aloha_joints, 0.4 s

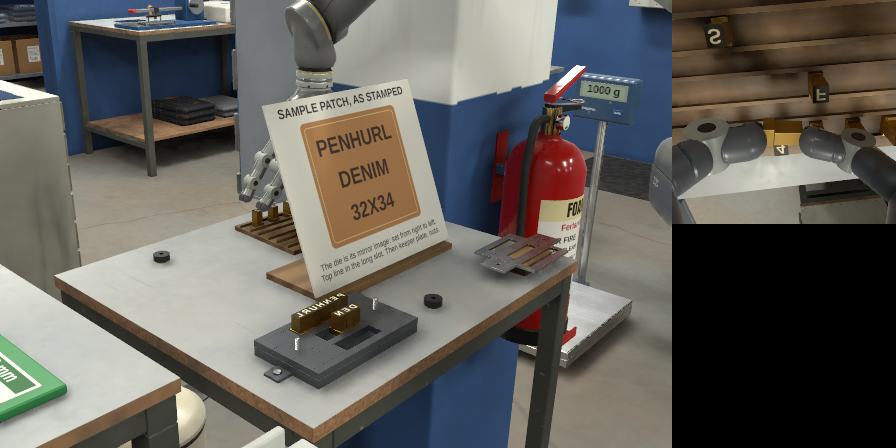R joints 42 57 6 70 -20 62 -98, 603 -420 56, 3 2 -100, 71 70 4, 21, tips 0 -24 157, 30 114 166, 0 20 160, -30 110 168. Torso joints 792. Base. Camera 418 760 446, 11 -93 -35, -99 -12 1
[0.729, 0.996, 0.098, 1.217, -0.352, 1.084, -1.708, 0.14, 0.000, -0.024, 0.157, 0.030, 0.114, 0.166, 0.000, 0.020, 0.160, -0.030, 0.110, 0.168, 0.792, 0.000, 0.000, 0.000]

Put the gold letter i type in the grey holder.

[0.729, 0.992, 0.098, 1.216, -0.354, 1.092, -1.711, 0.04, 0.000, -0.022, 0.157, 0.030, 0.117, 0.163, 0.000, 0.018, 0.159, -0.030, 0.110, 0.168, 0.792, 0.000, 0.000, 0.000]
